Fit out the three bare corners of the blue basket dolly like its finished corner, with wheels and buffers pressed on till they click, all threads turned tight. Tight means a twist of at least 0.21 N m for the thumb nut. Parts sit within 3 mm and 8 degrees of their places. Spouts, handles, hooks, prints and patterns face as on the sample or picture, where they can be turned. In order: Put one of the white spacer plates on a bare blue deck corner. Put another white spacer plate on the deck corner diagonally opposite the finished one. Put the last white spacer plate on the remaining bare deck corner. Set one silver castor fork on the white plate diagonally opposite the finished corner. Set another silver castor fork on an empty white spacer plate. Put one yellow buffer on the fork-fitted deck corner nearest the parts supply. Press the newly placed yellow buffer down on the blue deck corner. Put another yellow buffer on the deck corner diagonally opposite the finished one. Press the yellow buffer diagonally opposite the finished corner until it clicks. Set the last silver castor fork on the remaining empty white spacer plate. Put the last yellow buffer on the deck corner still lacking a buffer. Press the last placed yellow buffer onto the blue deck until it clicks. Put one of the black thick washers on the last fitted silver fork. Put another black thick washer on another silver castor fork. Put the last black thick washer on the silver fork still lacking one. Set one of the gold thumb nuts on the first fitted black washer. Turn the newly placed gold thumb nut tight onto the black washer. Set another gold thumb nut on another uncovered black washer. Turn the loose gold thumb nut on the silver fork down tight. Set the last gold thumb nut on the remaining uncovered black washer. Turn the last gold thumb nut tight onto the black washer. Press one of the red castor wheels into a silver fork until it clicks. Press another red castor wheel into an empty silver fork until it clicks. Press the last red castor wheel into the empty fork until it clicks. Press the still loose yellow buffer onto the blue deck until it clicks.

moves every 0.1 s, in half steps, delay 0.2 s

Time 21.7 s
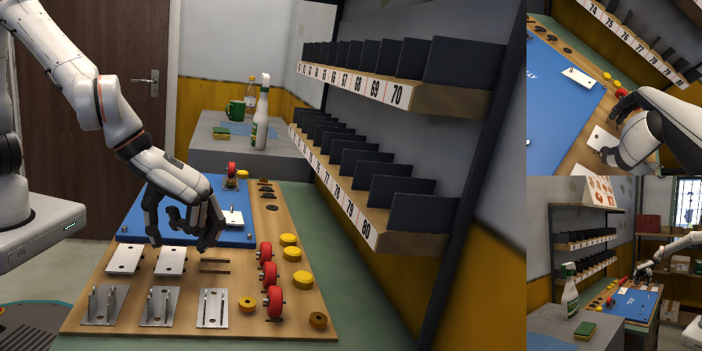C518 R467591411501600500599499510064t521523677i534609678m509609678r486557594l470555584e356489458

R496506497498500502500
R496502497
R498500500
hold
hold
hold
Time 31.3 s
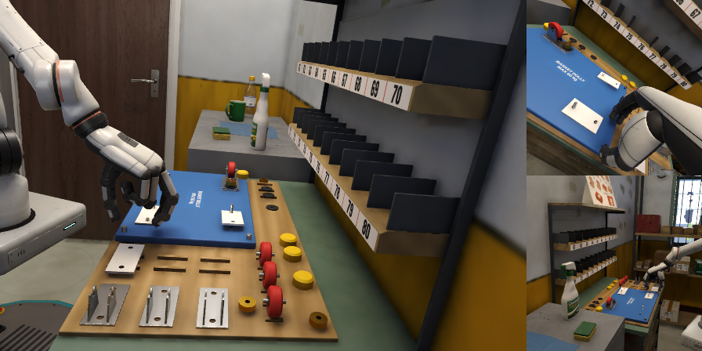C518 R442589429501600500600500510065t522523676i534609678m509609678r486556593l470555585e328488477

R514512425
R510512453498500500500
R505512478
R501508494
R500504498
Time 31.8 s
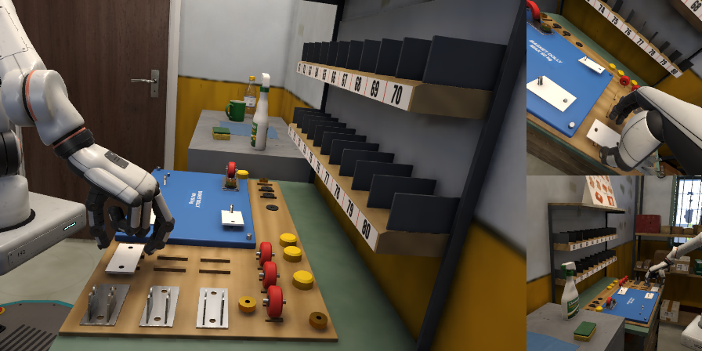C518 R445592408500600500600500510065t522523676i534609678m509609678r486557594l470555585e344487466

hold
hold
hold
hold
R498512500
R498524500
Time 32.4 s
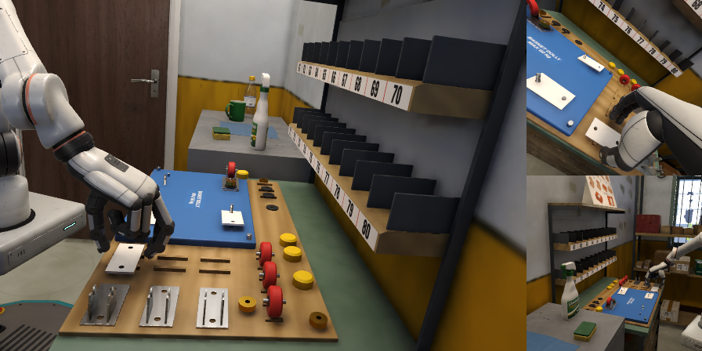C518 R445593407500600499600500510065t522523676i534609678m509609678r486557594l470555585e344487466

R500524500
R500516500
R498508500
R498504500
hold
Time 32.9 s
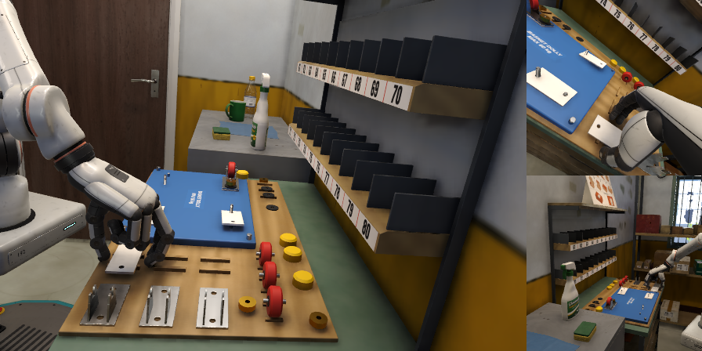C518 R445598407500600500600500510065t522523676i534609678m509609678r486557594l470555585e346487464

hold
Rt500505500i500495500m500495500
hold
Ri500495500m500495500
R500502500t500504500i500495500m500495500
Rt500504500i500495500
Rt500505500i500494500m500495500
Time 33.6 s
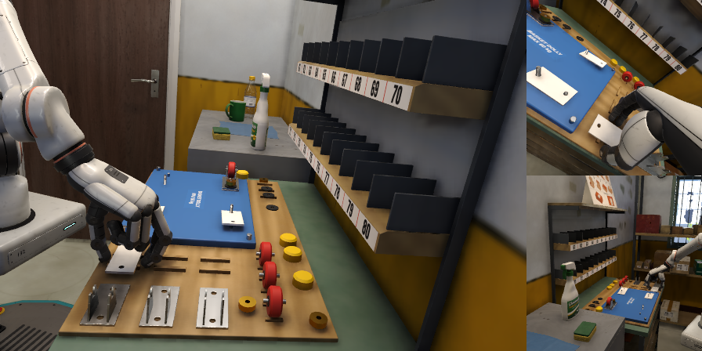C518 R445598407500600499600500510057t522526677i534605678m509604678r486557594l470555585e346487464

Ri500494500m500501500
Rt500506500i500498500m500501500
Rt500506500
Rt499506500
Rt499507500
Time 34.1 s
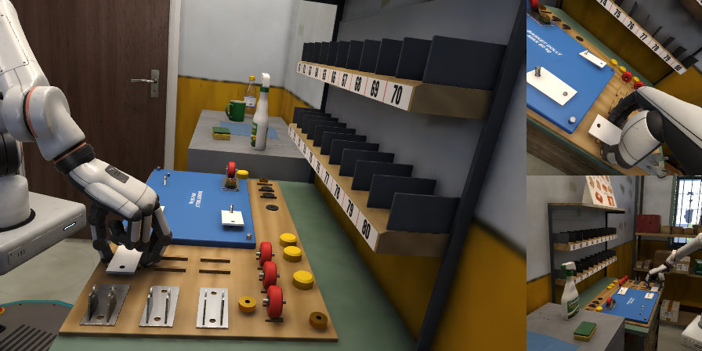C518 R445598407500600499600500510051t522529677i534601679m509602678r486557594l470555585e346487464

hold
Rt500508499i500499499
Rt500509499
hold
Ri500497500m500498500
Rt501515497i499493499m500494498r500501497l500501497
Rt501523494i499489498m500490497r500500496l501500496
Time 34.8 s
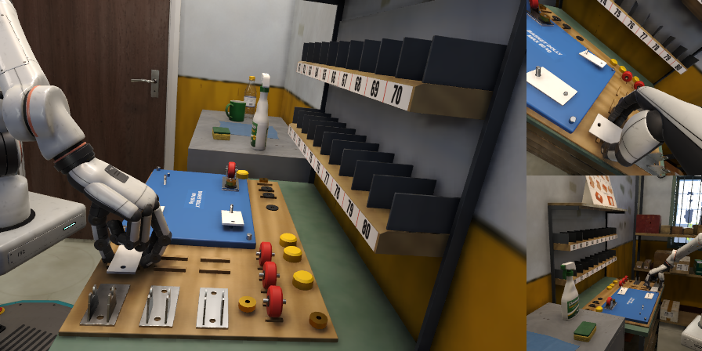C518 R445598407500600499600500510048t522532677i534601678m509603678r486557594l470555585e346487464

R500496502t502525493i498488497m500489496r500500496l501501496
R499486504t502524494i499487497r500500496l501501496
R503468521m499489497r500500496l501501496
R508454545500500502500r500500496
R508452576r499501496l500501497
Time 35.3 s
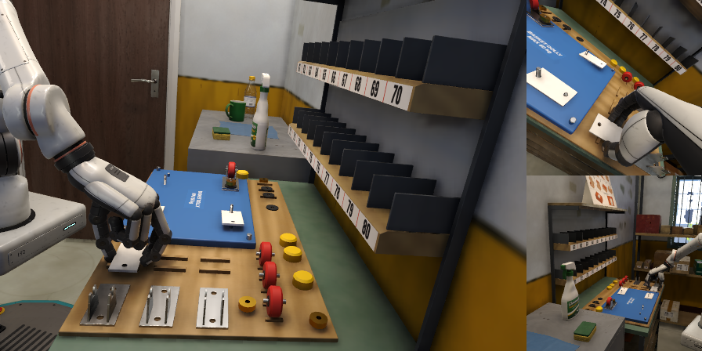C518 R445597408500600500600500510044t521535677i534600678m509601677r486557589l470556580e345487464

R507458600501502504500r499501496l500501497
R503470613
R500480619502500502500r500501497l500501497
R496488619500500502500
R496490623502500502500
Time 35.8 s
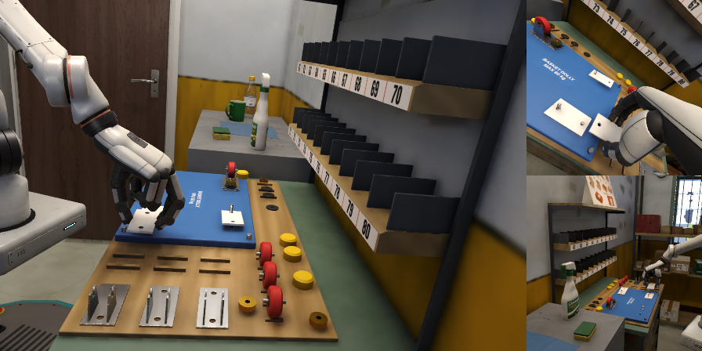C518 R447586432497600499600503508044t521535677i534600678m509601677r486558583l470558575e330488475

R494492622502500502500i498487497r499502499l500501499
R494496622
R492496620502498500500
R492498622r500502499
R490496622
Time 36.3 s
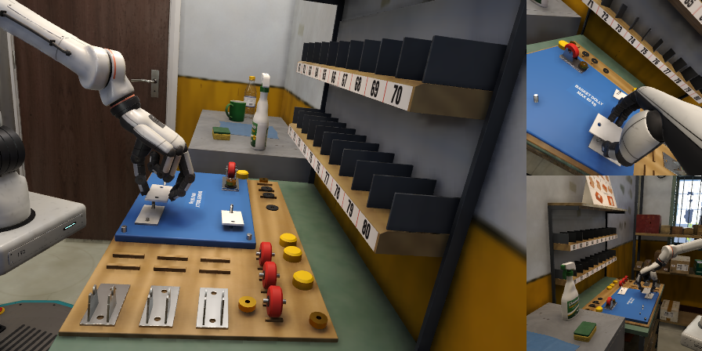C518 R447584461495600498600505508044t521535677i534600678m509601677r486560580l469560573e319490473

R486496621
R480498618504500499500
R477502612504500497500
R476506602505498495500
R477512580505498495500
